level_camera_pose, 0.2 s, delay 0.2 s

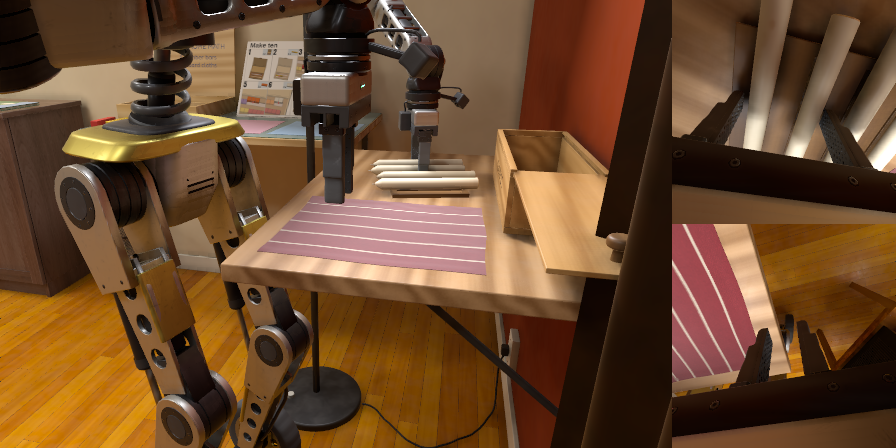R 3 150 515, 0 100 0, -25 0 -97, 28. L 173 250 1007, 0 100 0, 1 0 -100, 83. Base. Camera 271, 0 35 94, 100 1 0
R501538379500600500475500403028 L543563502500600500501500400083 B500500500

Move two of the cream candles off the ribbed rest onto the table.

R501537379 L543561502500600500501500400073
